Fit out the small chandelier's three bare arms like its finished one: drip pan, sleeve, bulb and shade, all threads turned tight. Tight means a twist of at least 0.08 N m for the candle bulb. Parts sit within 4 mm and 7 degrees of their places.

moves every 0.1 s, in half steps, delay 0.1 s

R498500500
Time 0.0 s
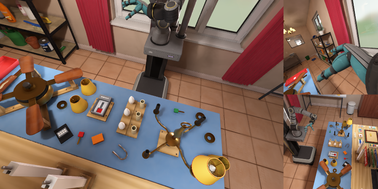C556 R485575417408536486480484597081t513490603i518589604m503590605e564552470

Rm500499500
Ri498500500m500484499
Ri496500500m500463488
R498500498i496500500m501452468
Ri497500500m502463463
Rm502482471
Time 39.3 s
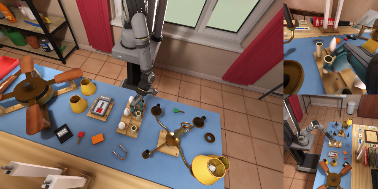C556 R504668329524583449410500457012t513522604i513556605m505537557e496561399

R502404504491500495500
R511386505489500493500m500500498
R519374506487500494500
R527368509485500494500
R538366511485500492500m500501498
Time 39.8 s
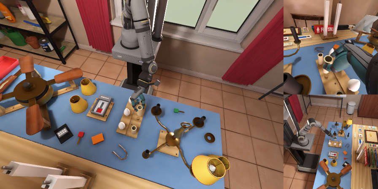C556 R506647329526579444409500457012t513522604i513556605m506537554e495548412

R552370513485498492500
R567378516483500492500
R577402518485500492500
R581434518485500494500
R569472515489500493500
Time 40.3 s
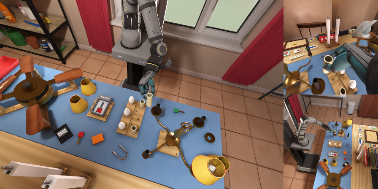C556 R519623332531570436410500457013t513522604i513556605m506538553e496540425

R546506510491500495500
R523524505
R506526501
R500518500
hold
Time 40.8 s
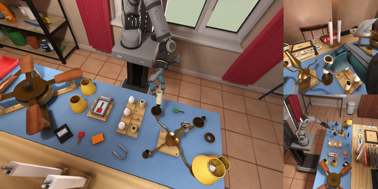C556 R526624333532567433410500457013t513522604i513556605m506538553e498542423

hold
hold
hold
R498502498498500500500
R500506498
R502510500496500501500
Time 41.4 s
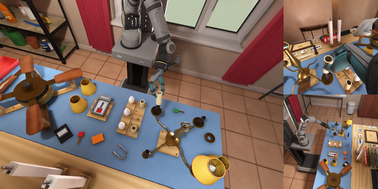C556 R526625333532566432410500457013t513522604i513556605m506538553e499542422

R502512500
R500512498
R496512497
R495510493
R497508492502500502500
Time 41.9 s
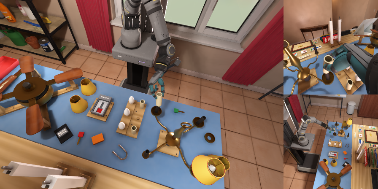C556 R527627333532565431410499457013t513522604i513556605m506538553e499543420

R501508492504500503500
R501506494509500505500
R501506494511500505500
R501502496508500503500
R499502496506500503500
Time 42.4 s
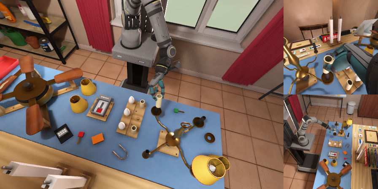C556 R527629331530570435410499457013t513522604i513556605m506538553e500544418

hold
hold
hold
hold
R501504496511500505500
R505510489519500510500
